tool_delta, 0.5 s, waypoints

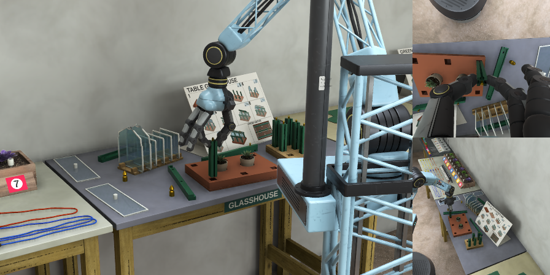R 19 628 1921, -7 100 -3, -89 -8 -44, 13, tips 0 -19 175, 30 94 177, 0 18 177, -30 95 176. Base. Camera 792, 0 31 95, 100 1 0

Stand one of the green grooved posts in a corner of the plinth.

R499498514500500500487t500530484i500500500m500452470r500500500 B500500500
